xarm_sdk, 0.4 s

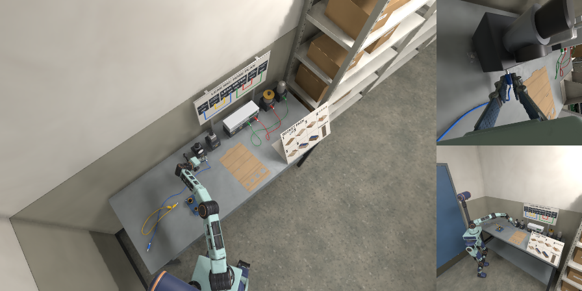R 718 350 941, 62 -27 -74, 60 -44 67, 14. Base. Camera 176 -36 2737, 35 16 -92, 30 -95 -6
arm.set_servo_cartesian([718.0, 350.2, 940.5, 137.8, -6.0, 59.4])
arm.set_gripper_position(88)
base.move(0.0, 0.0, 0.0)

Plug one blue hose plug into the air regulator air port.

arm.set_servo_cartesian([724.5, 358.8, 941.0, 137.7, -6.1, 59.6])
arm.set_gripper_position(0)
base.move(0.2, 0.1, 0.0)
